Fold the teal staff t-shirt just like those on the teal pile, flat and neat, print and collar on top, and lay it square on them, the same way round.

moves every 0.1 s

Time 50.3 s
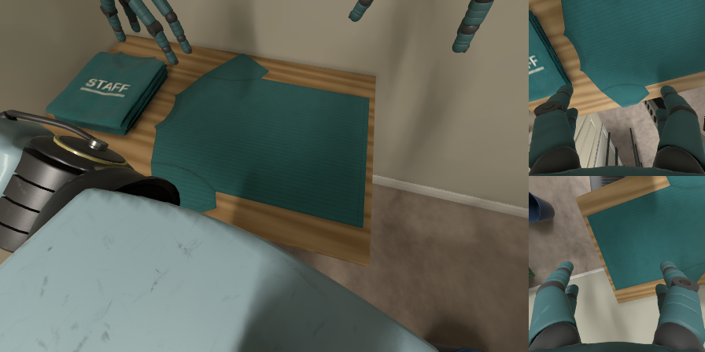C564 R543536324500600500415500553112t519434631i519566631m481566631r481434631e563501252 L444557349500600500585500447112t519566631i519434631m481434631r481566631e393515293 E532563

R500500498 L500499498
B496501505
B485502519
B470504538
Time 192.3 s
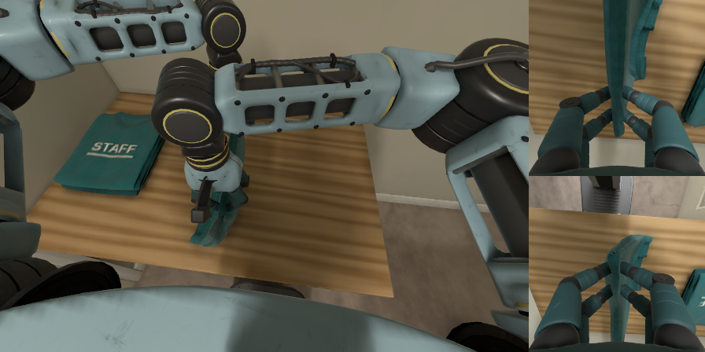C559 R476591293500600500400500506003t519490629i519509629m481510629r481490629e552536294 L479591340500600500400500506003t518510629i519491629m481491629r481511629e411530305 E508558

R501471498e500472500 L501471499e501472500
R501472499e500473500 L501472499e501473500
R501473499e500475500 L501473498e501474501
R501472499e500474500 L501472498e501473501
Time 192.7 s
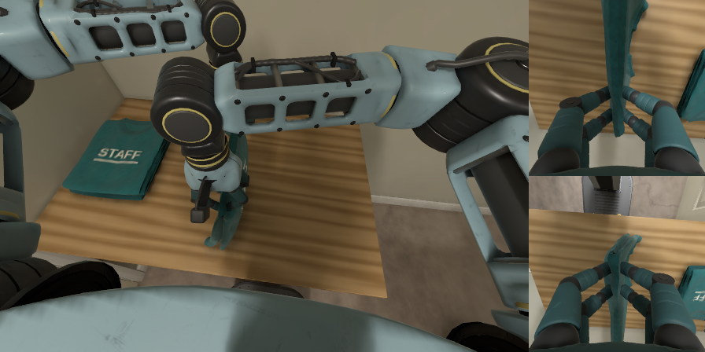C559 R476591293500600500400500506003t519490629i519509629m481510629r481490629e552537293 L479591340500600500400500506003t518510629i519491629m481491629r481511629e411531305 E508558

R501471498e500472500 L501471498e501472501
R501471498e500471500 L501470499e501472501
R501471498e500471500 L501471499e501472501
R501471498e500471500 L501470499e501471501
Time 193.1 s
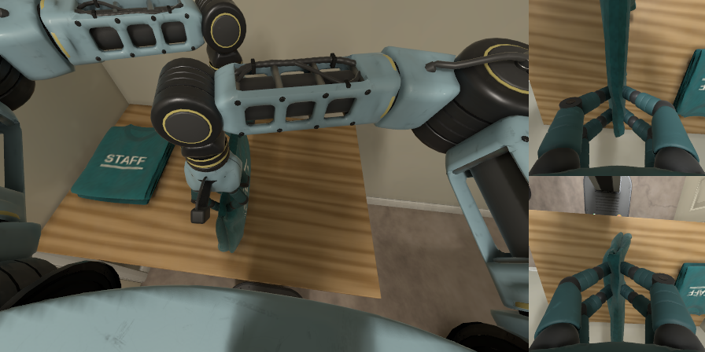C559 R476591293500600500400500506003t519490629i519509629m481510629r481490629e552536293 L479591340500600500400500506003t518510629i519491629m481491629r481511629e411530305 E508558

R501470499e500471500 L501470499e501471500
R501472499e500473500 L501472498e501473500
R501474499e500475500 L501474498e501475500
R501475498e500476500 L501475498e501476501
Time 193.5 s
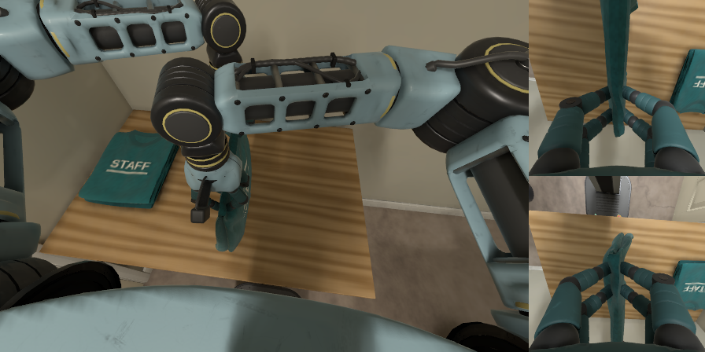C559 R476591293500600500400500506003t519490629i519509629m481510629r481490629e552537293 L479591340500600500400500506003t518510629i519491629m481491629r481511629e411531305 E508558

R501475498e500476500 L501475499e501475501
R501478498e500476501 L501477499e501476501
R501483498e500480501 L501482499e501479501
R501489498
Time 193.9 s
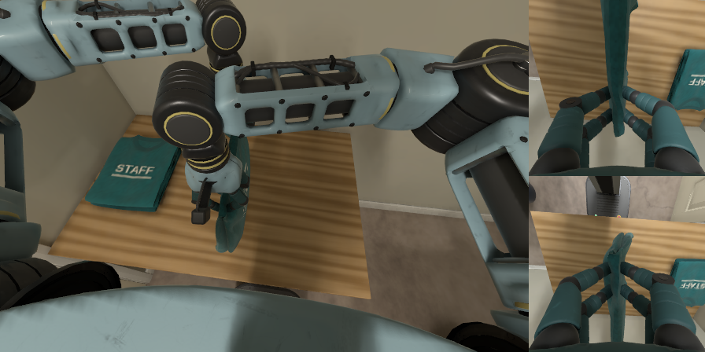C559 R476592293500600500400500506003t519490629i519509629m481510629r481490629e552537293 L479592340500600500400500506003t518510629i519491629m481491629r481511629e411532305 E508558

hold
hold
hold
R501499499
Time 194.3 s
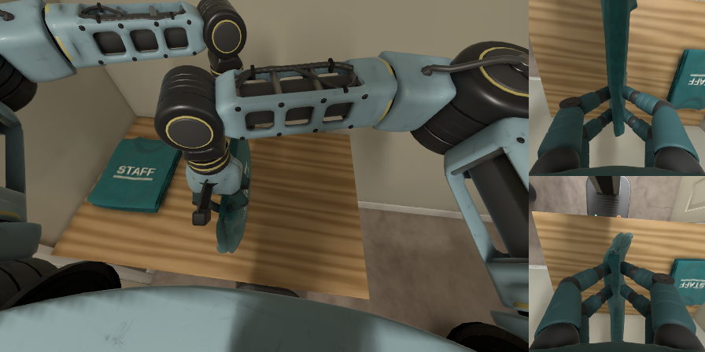C559 R476593293500600500400500506003t519490629i519509629m481510629r481490629e552538293 L479593340500600500400500506003t518510629i519491629m481491629r481511629e411532305 E508558

L501498498
hold
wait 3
R505498501500498498500 L501498502500498498500
R509497505500496497500 L501497505500496496500
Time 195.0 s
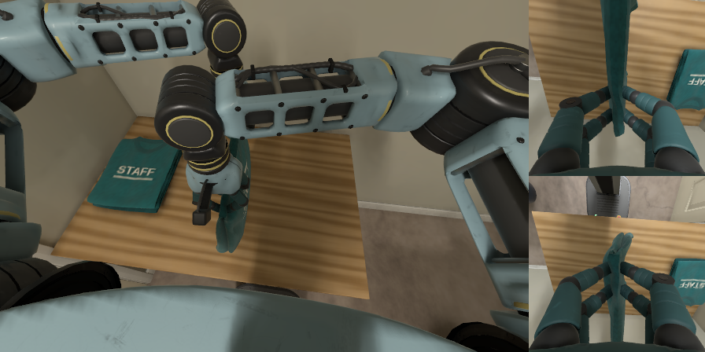C559 R476593293500600500400500506003t519490629i519509629m481510629r481490629e552538294 L479593340500600500400500506003t518510629i519491629m481491629r481511629e411532305 E508558

R512497509500494495500 L501496508500494495500
R514497511500492494500 L501496510500492494500
R516497513500491493500 L501496512501491493500
R518496514501490492500 L502496513501490492500
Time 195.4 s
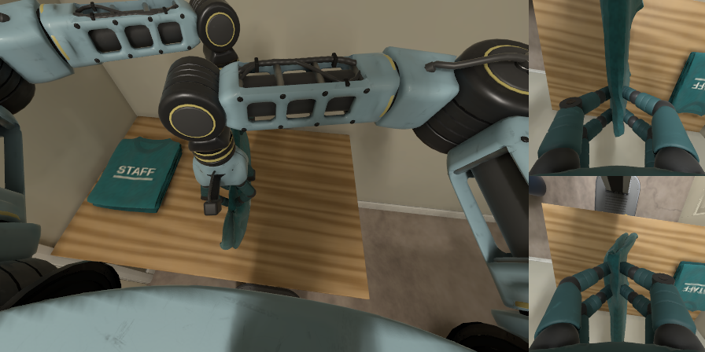C559 R480592296506600500400506498003t519490629i519509629m481510629r481490629e553537293 L479592343506600500400506498003t518510629i519491629m481491629r481511629e410533305 E508558

R520496515501489491500 L502495515501489492500
R521495517501489491500 L502495515501489491500
R523495518502488490500 L502495516502488491500
R524495519502487490500 L503496516502487490500
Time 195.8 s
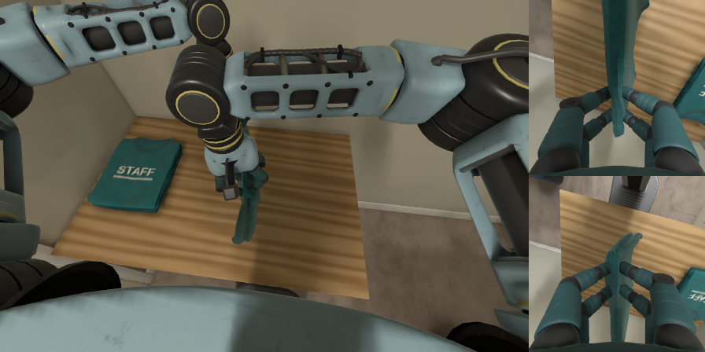C559 R487591302515599502402515486003t519490629i519509629m481510629r481490629e554536293 L480591349516599502402516486003t518510629i519491629m481491629r481510629e408534304 E508558

R525496520503486489500 L504496516503487489500
R526496521503486489500e504491498 L504496516503486489500
R527496523503486489500e505484496 L504495516504486489500
R528496524504486488500e505480495 L504496516504485489500
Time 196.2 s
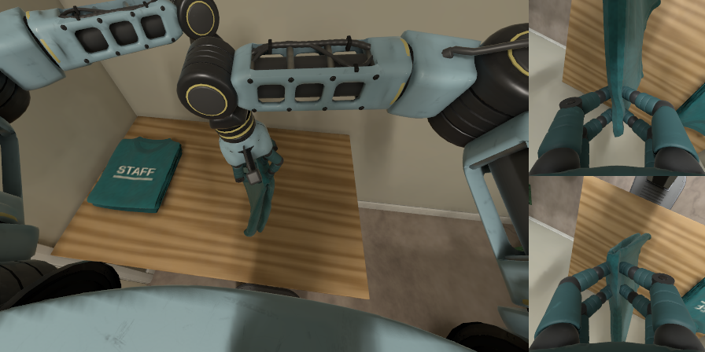C559 R493590308525597507407526474003t519490629i519509629m481510629r481490629e556533292 L481590354525597507407526475003t518510629i519491629m481491629r481510629e406536303 E508558

R529496524505485488500e506481495 L506496515505485488500
R529496524505485488500e507487496 L506496515505484488500
R530497525506484488500e509490496 L507496514506485488500
R530497525506485489500 L508496514506485489500
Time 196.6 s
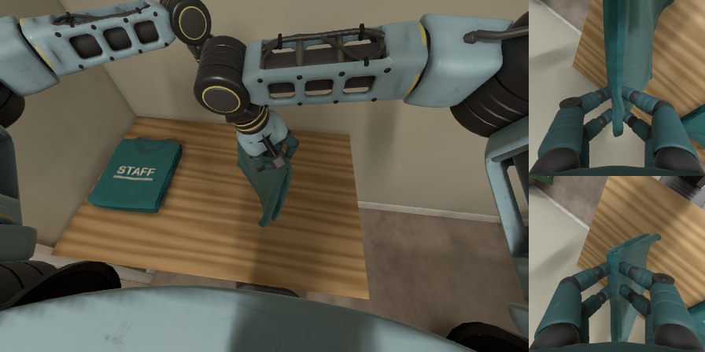C559 R504589317536592517417540460003t519490629i519509629m481510629r481490629e558528291 L483589360536592518418540460003t518510629i519491629m481491629r481510629e403537302 E508558

R530497526507485489500 L509496513507485489500e495501497
R530497526507485489500 L509497512507485489500
R530497526508485489500 L509497511508485489500
R529498525508485490500 L509497510508485490500i500528482
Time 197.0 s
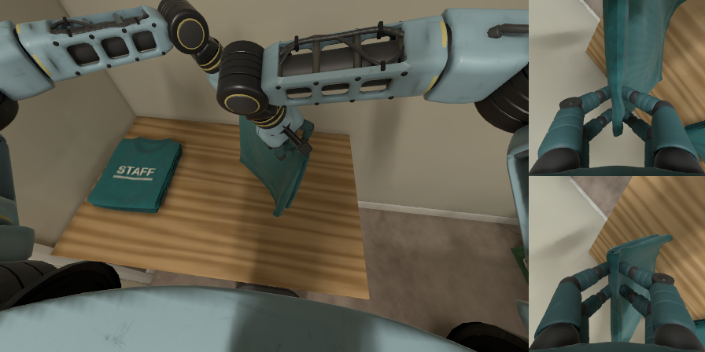C559 R513588326542585530430552450003t519490629i519508629m481510629r481490629e562526290 L486588365543585530431553451003t518510629i519491629m481491629r481510629e401538301 E508558

R528497524508485490500 L510497510508485491500
R527498523508485491500 L510498509508485491500
R527498523508486491500 L511498508508486492500
R526499522508487492500 L511498507508487492500
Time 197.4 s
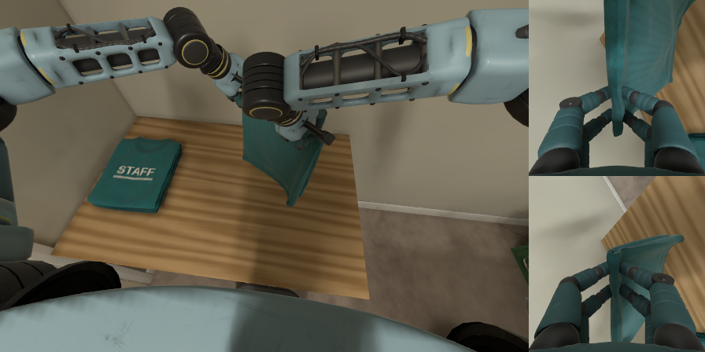C559 R522588335545578544445563445002t519490629i519508629m481510629r481490629e568524288 L489587369545578545445563445003t518510629i519491629m481491629r481510629e401538301 E508558

R525499521508488493500 L511498506508488493500
R523499520508489494500 L511499506508489493500
R521499518507489494500 L510499505507489494500
R519499517507490495500 L510499504507490495500e508501505
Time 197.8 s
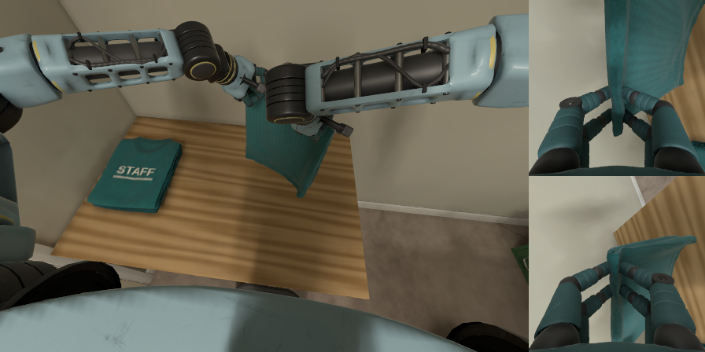C559 R528587341544571554455570444002t519490629i519508629m481510629r481490629e573523286 L491587371544571555455570445003t518510629i519491629m481491629r481510629e402539302 E508558

R518499515506491495500 L509499503506491496500
R515499513506492496500 L508499503506493496500
R511499508 L506499501504495497500
hold
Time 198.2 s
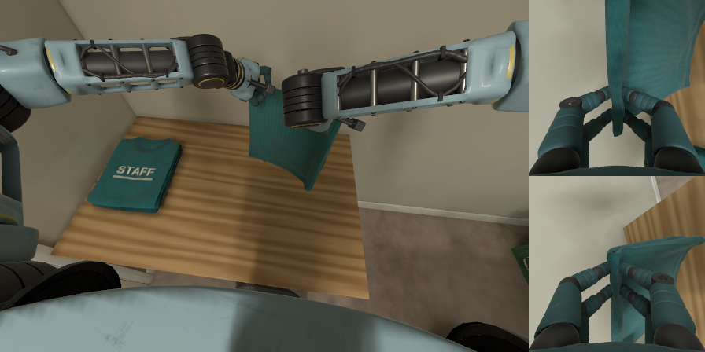C559 R533587347542565563464576445002t519490629i519508629m481510629r481490629e577523285 L494587373542565563464576446002t518510629i519491629m481491629r481510629e404539303 E508558

hold
hold
hold
hold
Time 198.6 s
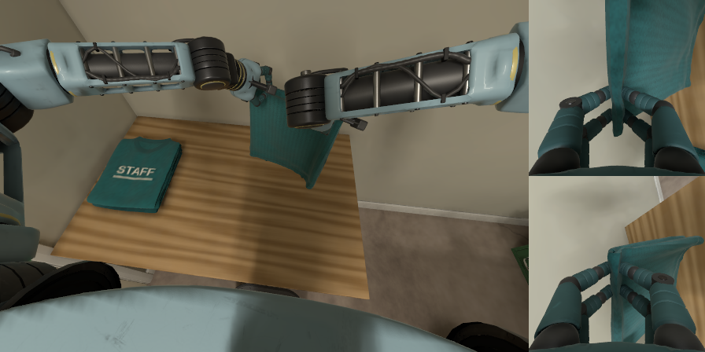C559 R534587348541564564466577446002t519490629i519508629m481510629r481490629e577523285 L495587373541564565466577446002t518510629i519491629m481491629r481510629e404539303 E508558

Rt499518491
hold
L499499498
hold
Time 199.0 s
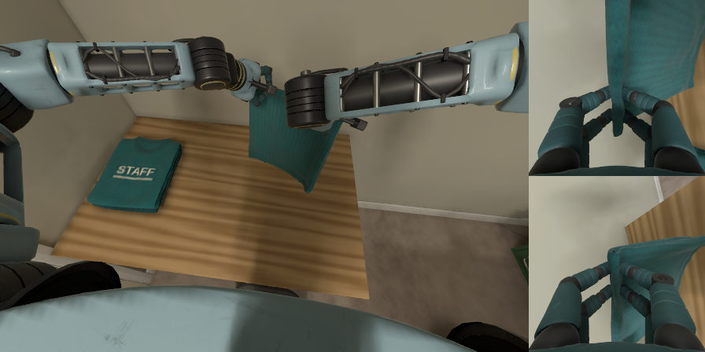C559 R534587348541564564466577446002t519490629i519508629m481510629r481490629e577523285 L495587373541564565466577446002t518510629i519491629m481491629r481510629e404539303 E508558

R500499498
hold
hold
hold
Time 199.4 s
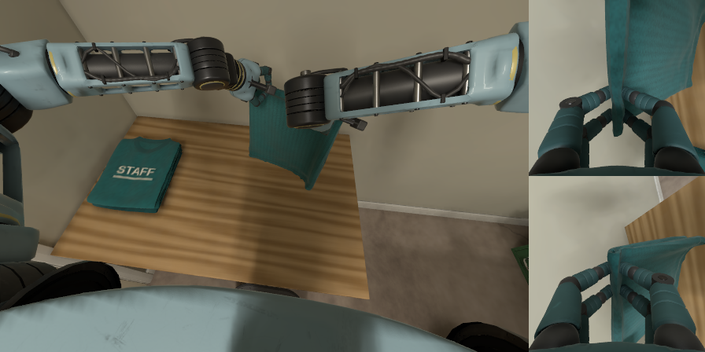C559 R534587348541564564466577446002t519490629i519508629m481510629r481490629e577523285 L494587373541564565466577446002t518510629i519491629m481491629r481510629e404539303 E508558

hold
hold
hold
hold
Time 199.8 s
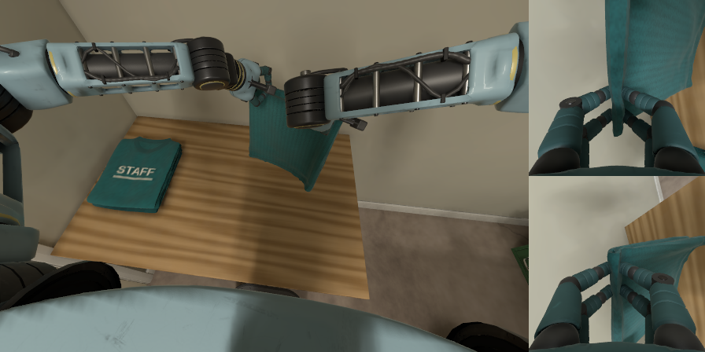C559 R534587348541564564466577446002t519490629i519508629m481510629r481490629e577523285 L494587373541564565466577446002t518510629i519491629m481491629r481510629e404539303 E508558

hold
hold
hold
hold
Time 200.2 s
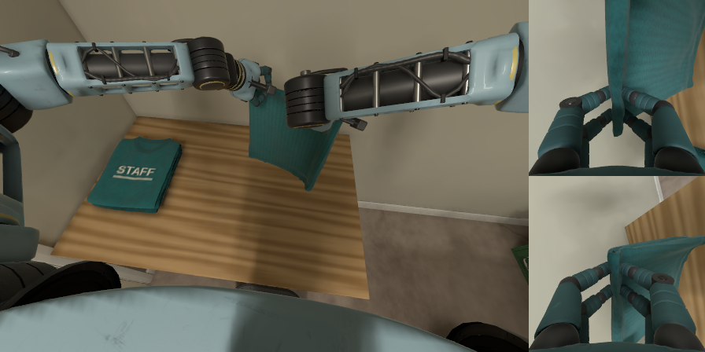C559 R534587348541564564466577446002t519490629i519508629m481510629r481490629e577523285 L494587373541564565466577446002t518510629i519491629m481491629r481510629e404539303 E508558

hold
hold
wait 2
L501499498e500516502
Le498534502
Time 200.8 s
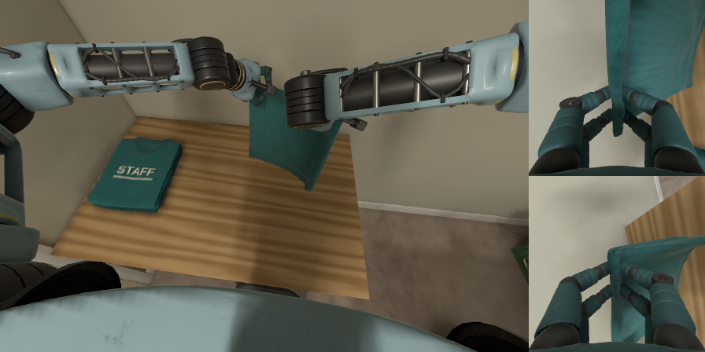C559 R534587348541564564466577446002t519490629i519508629m481510629r481490629e577523285 L494587373541564565466577446002t518510629i519491629m481491629r481510629e404540303 E508558

Re500501501 L501499498e498550501
Le500556499
Le505559497
Le509559495
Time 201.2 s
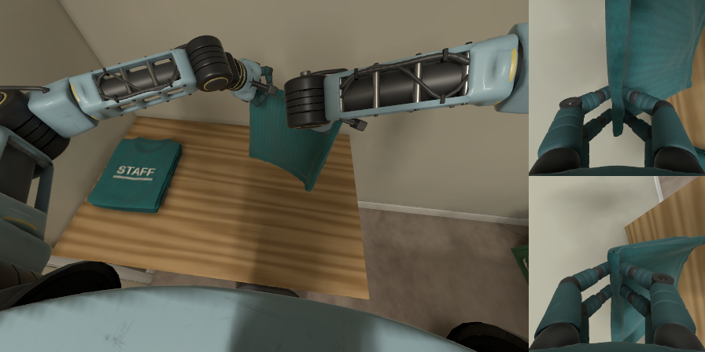C559 R534587348541564564466576446002t519490629i519508629m481510629r481490629e577523285 L495587372542564564465577446002t518510629i519491629m481491629r481510629e403556303 E508558

Le516559494
Le522559492
L500498500e528560489
Le535560486
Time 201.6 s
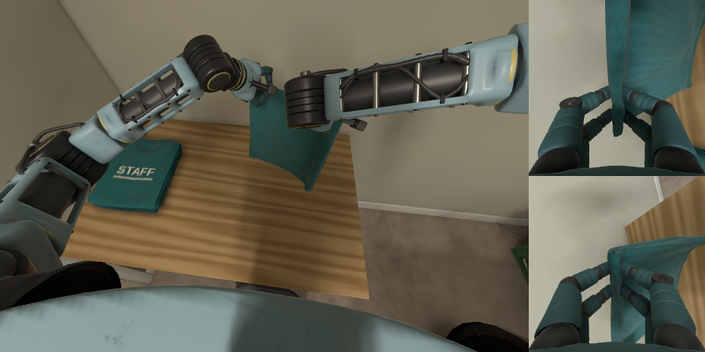C559 R534587348541564564466576446002t519490629i519508629m481510629r481490629e577523285 L495587373542564564465577446002t518510629i519491629m481491629r481510629e409575301 E508558

L499499500501499500500e542558484
Le549554481
Le556549479
Le561542477
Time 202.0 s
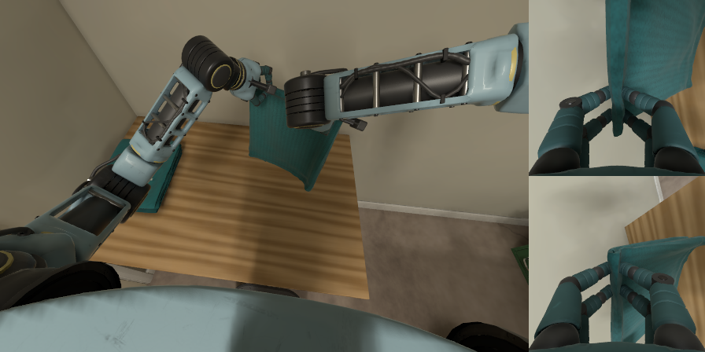C559 R534587348541564564466576446002t519490629i519508629m481510629r481490629e577523285 L495586373542564564465577446002t518510629i519491629m481491629r481510629e422592295 E508558

Le550529481
L500499498
hold
hold
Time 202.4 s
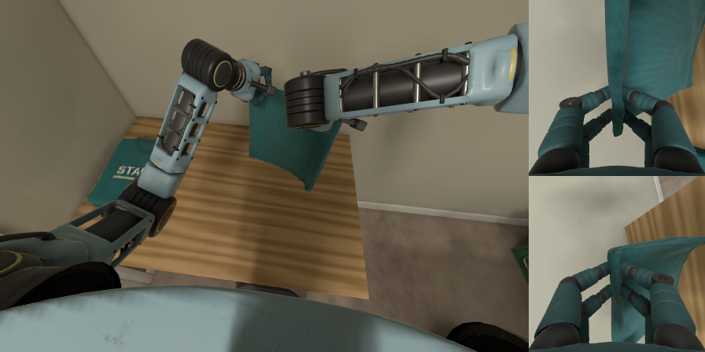C559 R534587348541564564465576446002t519490629i519508629m481510629r481490629e577523285 L494587373541564565465577446002t518510629i519491629m481491629r481510629e434599290 E508558

hold
hold
hold
hold
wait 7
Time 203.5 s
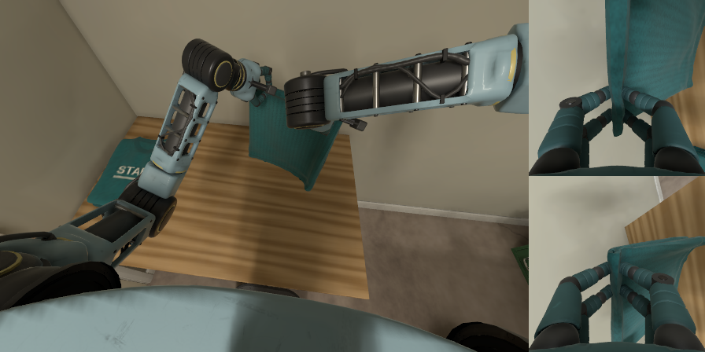C559 R534587348541564564466577446002t519490629i519508629m481510629r481490629e577523285 L494587373541564565466577446002t518510629i519491629m481491629r481510629e435600290 E508558

B502504503
B506513511
B510524520
B514535529
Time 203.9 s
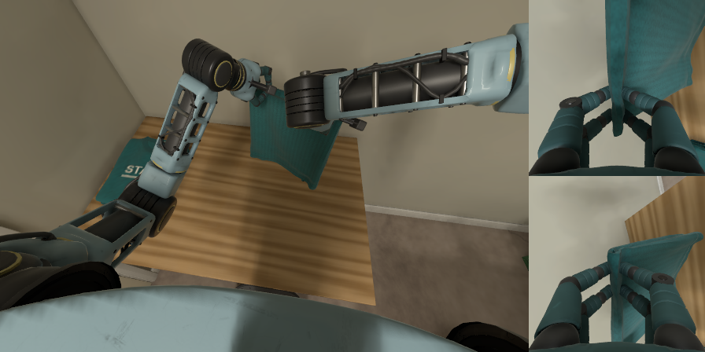C559 R533587348541564565465576446002t519490629i519508629m481510629r481490629e577523285 L493586373541564565465577446002t518510629i519491629m481491629r481510629e434600291 E508558

B518544537
B522553545
B524559550
B525563553
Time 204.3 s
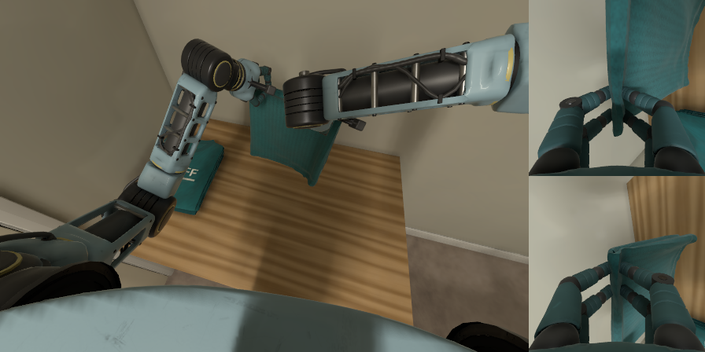C559 R534587348541564564466576445002t519490629i519508629m481510629r481490629e581523281 L494587373541564565466577446002t518510629i519491629m481491629r481510629e438599289 E508558

B525565554
B526565554
B525563553
B523559550
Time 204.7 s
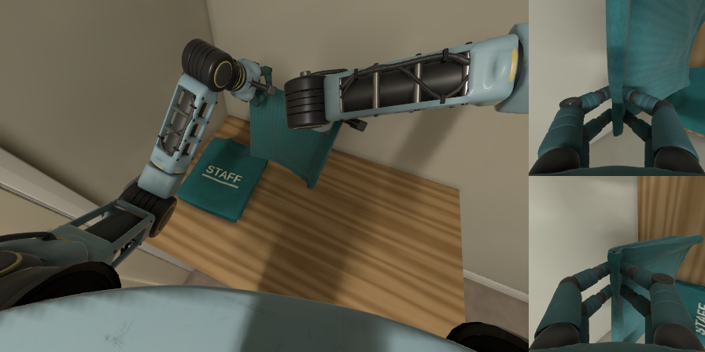C559 R534587347541564564466577446002t519490629i519508629m481510629r481490629e577523284 L494587372541564565466577446002t518510629i519491629m481491629r481510629e435600290 E508558

B521553545
B518544538
B515535530
B511525521
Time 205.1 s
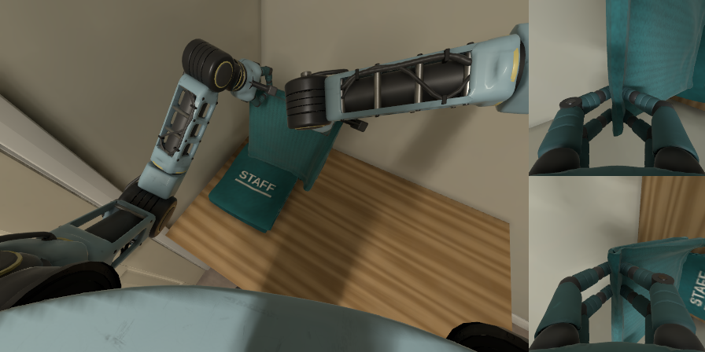C559 R535587347542564564466577446002t519490629i519508629m481510629r481490629e579523283 L495587372542564565466577446002t518510629i519491629m481491629r481510629e437600289 E508558

B506514511
hold
hold
hold
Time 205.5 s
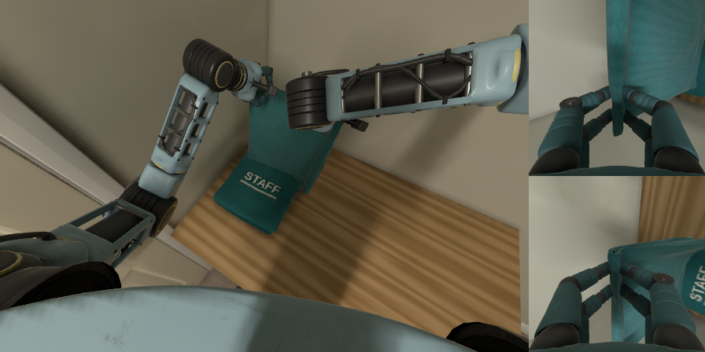C559 R535587347542564564465577446002t519490629i519508629m481510629r481490629e578523284 L495587372541564565466577446002t518510629i519491629m481491629r481510629e435600290 E508558

hold
hold
hold
hold
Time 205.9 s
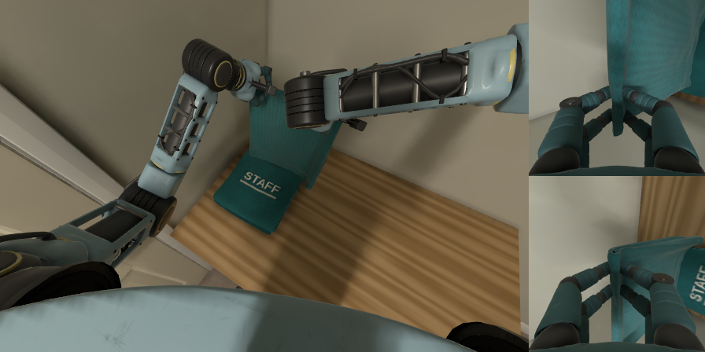C559 R534587348541564564466577446002t519490629i519508629m481510629r481490629e577523285 L494587373541564565466577446002t518510629i519491629m481491629r481510629e435599290 E508558

hold
hold
hold
hold
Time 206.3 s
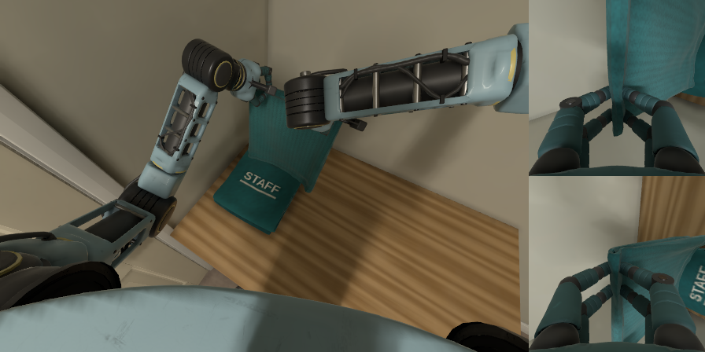C559 R534587348541564564465577446002t519490629i519508629m481510629r481490629e577523285 L494587373541564565466577446002t518510629i519491629m481491629r481510629e434600290 E508558

hold
hold
hold
hold
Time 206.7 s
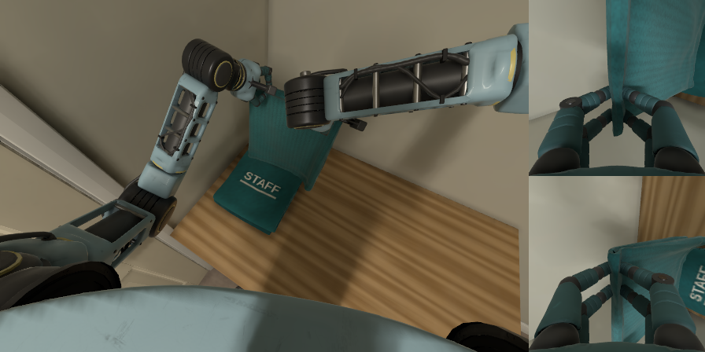C559 R534587348541564564466577446002t519490629i519508629m481510629r481490629e577523285 L494587373541564565466577446002t518510629i519491629m481491629r481510629e435600290 E508558

hold
hold
hold
hold
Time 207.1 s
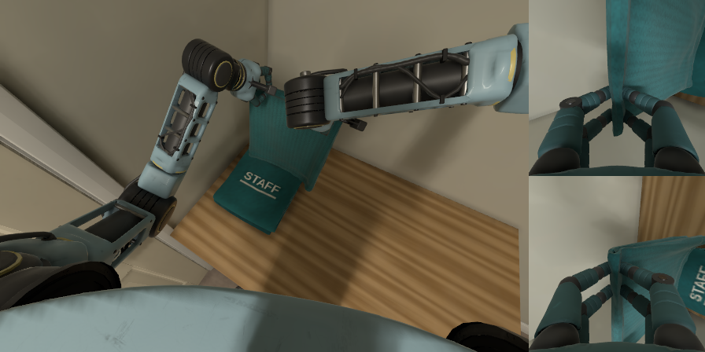C559 R534587348541564564466577446002t519490629i519508629m481510629r481490629e577523285 L494587373541564565466577446002t518510629i519491629m481491629r481510629e435600290 E508558

hold
hold
hold
hold
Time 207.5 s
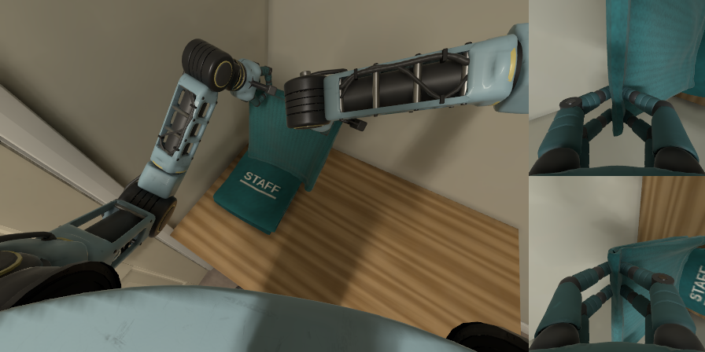C559 R534587348541564564466577446002t519490629i519508629m481510629r481490629e577523285 L494587373541564565466577446002t518510629i519491629m481491629r481510629e435600290 E508558

hold
hold
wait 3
R501499507501500499500 L501500507501500500500
R503499515502499499500 L502500515502499499500
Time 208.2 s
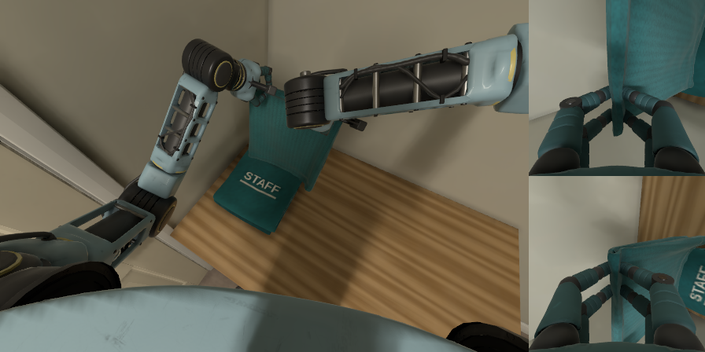C559 R534587348541564564466577446002t519490629i519508629m481510629r481490629e577523285 L494587373541564565466577446002t518510629i519491629m481491629r481510629e435599290 E508558

R505500525503499498500 L504501525503499498500
R506500531504499498500 L505501531504499498500
R507501535505499498500 L506501534504499497500
R507501537505499497500 L507501536505499497500
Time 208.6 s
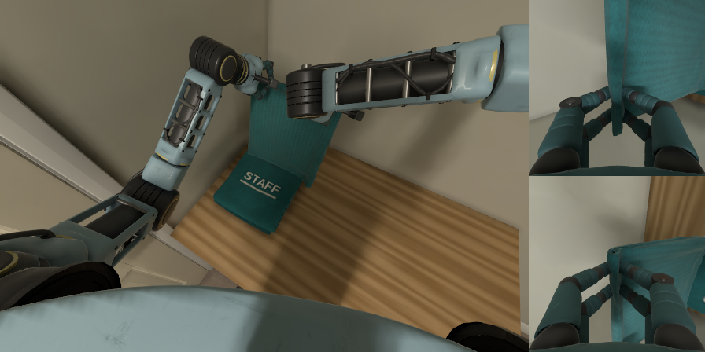C559 R536587356542562566467579448002t519490629i519508629m481510629r481490629e575525286 L496587381542562567467579448002t518510629i519491629m481491629r481510629e437597293 E508558

R508502538505499497500 L507501537505499497500
R509502538506498497500 L507501537506499497500
R508503537506498497500 L507502536506499497500
R509503536506498497500e487511507 L507503535506499497500
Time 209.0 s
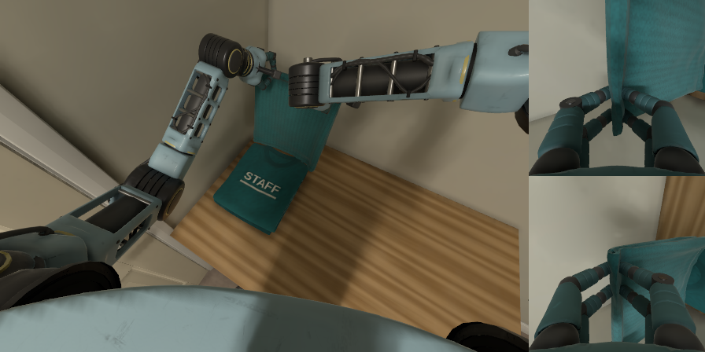C559 R539588370543556570470583452002t519490629i519508629m481510629r481490629e573529288 L499588394543556570470583452002t518510629i519491629m481491629r481510629e440592296 E508558

R508504533505499497500 L507504532506499497500
R508505530505499497500 L507505529505500497500
R507505527505499497500 L506505526505500497500
R507506523504499497500 L506505523504500497500
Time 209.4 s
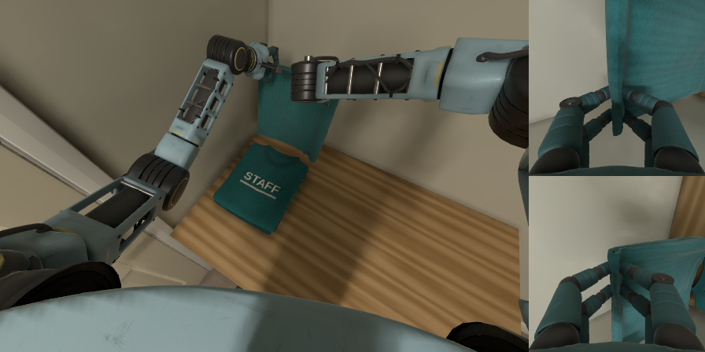C559 R541590380545551573473586456002t519490629i519508629m481510629r481490629e568532290 L501590405545551573473586456002t518510629i519491629m481491629r481510629e444588299 E508558

R506506519504500497500 L506505519504499498500
R506506516504500498500 L505506516504499498500
R505506512 L504505512
R505506510503500499500 L504506509503500498500
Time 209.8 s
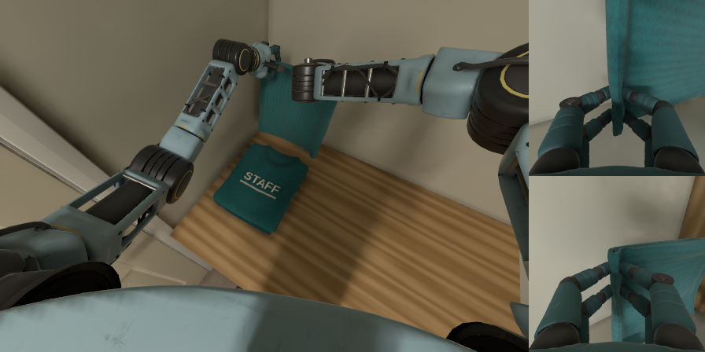C559 R543592386546548575475588459002t519490629i519508629m481510629r481490629e566536292 L503592411545548575475588459002t518509629i519491629m481491629r481510629e446584301 E508558

R504505507 L503504506
R503505504502500499500 L503504505
R503505503 L502505503
R502506502 L502507502501500500500
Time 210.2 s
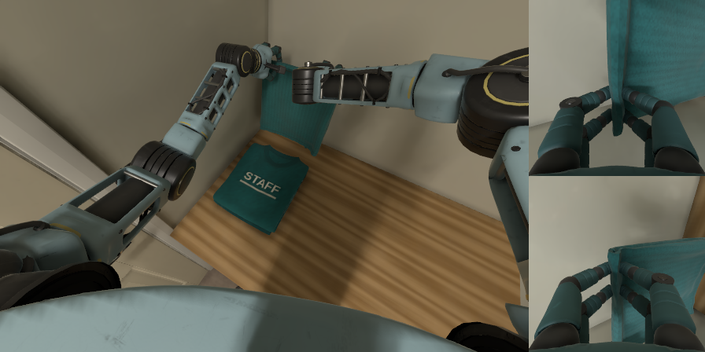C559 R544594389546546576476589461002t519490629i519508629m481510629r481490629e565539292 L504594413546546576476589461002t518509628i519491629m481491629r481510629e448583302 E508558

R503508502 L502508501
R502510501 L502509501
R501512500499500500500 L501511500500500500500
R500512499 L500512499499500500500
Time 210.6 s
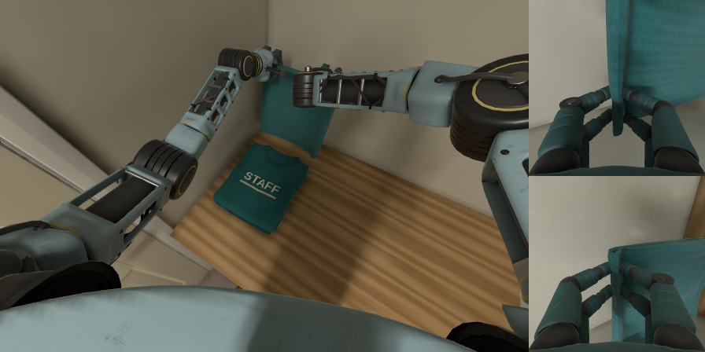C559 R545597390546546576476589461002t519490629i519508629m481510629r481490629e564541293 L505597414546546576476589461002t518509628i519491629m481491629r481510629e449582302 E508558

R499513497498500500500 L498513496498500501500
R498514494498499501500 L497513494
R496514490498499501500 L495513490498500501500
R494513488498500501500 L493513487498500501500
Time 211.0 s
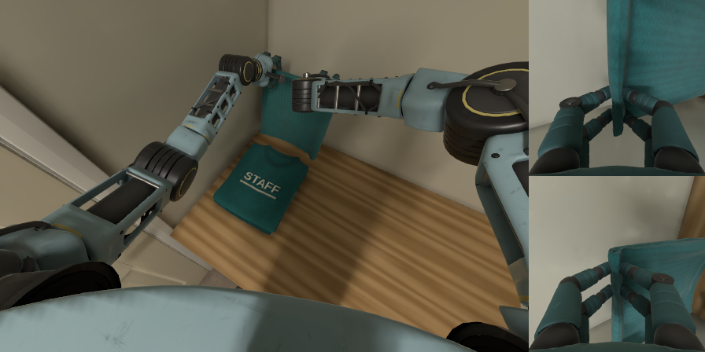C559 R544601389546548575475588459002t519490629i519508629m481510629r481490629e564543293 L504601414546547575475588460002t518509628i519491629m481491629r481510629e448583301 E508558

R492513484498500501500 L491514484497500501500
R490513482497500502500 L490513482497500502500
R489512480497500502500e499500500 L488512480497500502500
R488511478496500502500 L487511478497500502500
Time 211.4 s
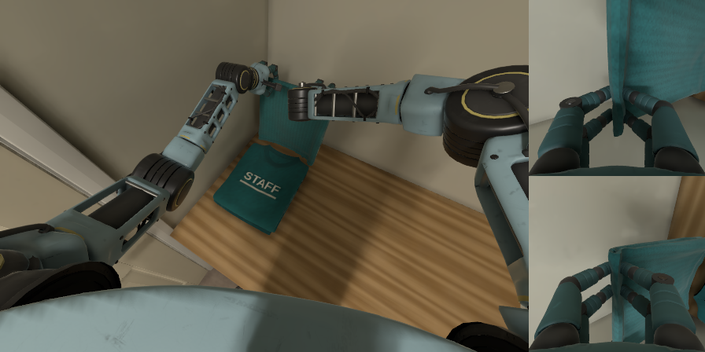C559 R541606384545551574473586457002t519490629i519508629m481510629r481490629e564544293 L501606409545551574473586457002t518509629i519491629m481491629r481510629e445589298 E508558

R487510478496500502500 L487510477497500502500
R487509477 L487509477497500502500
R488507479497500501500 L488507479497500502500
R490506481497500501500 L489506482497500501500
